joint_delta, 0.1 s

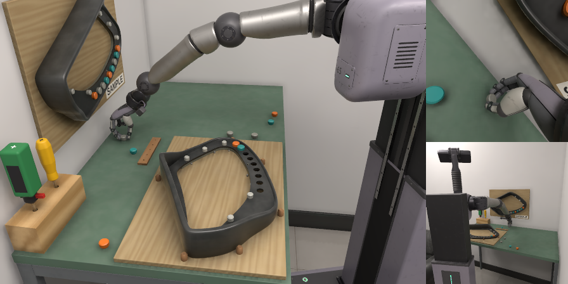R joints 87 19 2 36 2 -14 -6, 664 -339 18, 0 0 -100, 96 -27 0, 15, tips 13 25 104, 20 53 105, 5 53 106, -8 34 52. Torso joints 807. Base. Camera 516 745 583, -11 -86 -49, -99 14 -1

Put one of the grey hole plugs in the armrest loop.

R592530518664472573453485t500507498i499496499m500496499r500500498 B500500500
